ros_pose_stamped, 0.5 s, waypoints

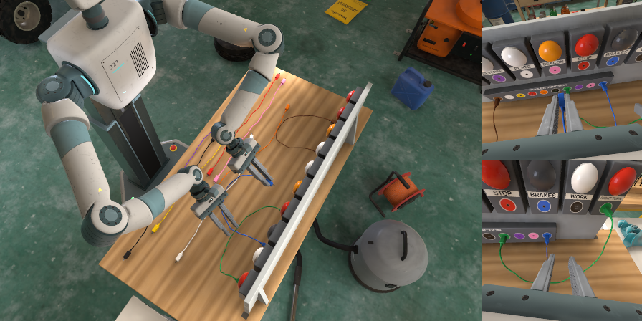R 658 -222 165, 69 -14 -71, -20 -98 0, 32. L 688 -12 225, 71 0 -70, 0 -100 0, 14. Base. Camera 911 -521 1446, -26 38 -89, 85 52 -2
right_pose: {position: {x: 0.6584, y: -0.2218, z: 0.1651}, orientation: {x: 0.920, y: -0.093, z: 0.380, w: 0.037}}
right_gripper: {position: 0.0318}
left_pose: {position: {x: 0.6878, y: -0.0119, z: 0.2252}, orientation: {x: -0.923, y: -0.001, z: -0.384, w: 0.001}}
left_gripper: {position: 0.0138}
base: {forward: 0.0000, left: 0.0000, turn_left: 0.000}

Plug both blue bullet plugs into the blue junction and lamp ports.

right_pose: {position: {x: 0.5750, y: -0.3212, z: 0.1260}, orientation: {x: 0.848, y: -0.369, z: 0.349, w: 0.153}}
left_pose: {position: {x: 0.7174, y: -0.1597, z: 0.2178}, orientation: {x: -0.923, y: -0.001, z: -0.384, w: 0.001}}
left_gripper: {position: 0.0000}
